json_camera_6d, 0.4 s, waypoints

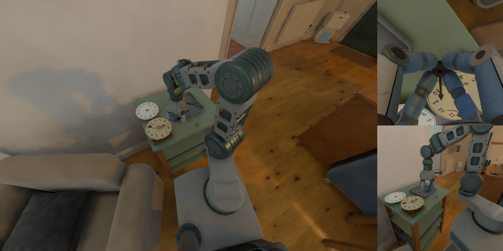R -56 -39 731, -1 56 83, -83 46 -31, 16, tips 0 -18 156, 17 0 157, 0 18 157, -18 0 157. Base. Camera 712, 0 -56 -83
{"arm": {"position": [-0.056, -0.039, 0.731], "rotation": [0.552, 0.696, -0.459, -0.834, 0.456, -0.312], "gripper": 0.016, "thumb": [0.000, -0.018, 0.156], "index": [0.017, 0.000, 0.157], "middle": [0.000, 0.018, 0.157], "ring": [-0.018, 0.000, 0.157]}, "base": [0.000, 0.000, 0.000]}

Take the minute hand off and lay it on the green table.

{"arm": {"position": [-0.007, -0.003, 0.800], "rotation": [0.940, 0.283, -0.189, -0.340, 0.779, -0.527], "gripper": 0.001, "thumb": [0.000, -0.012, 0.153], "index": [0.005, 0.000, 0.151], "middle": [0.000, 0.008, 0.152], "ring": [-0.006, 0.000, 0.151]}, "base": [0.000, 0.000, 0.000]}
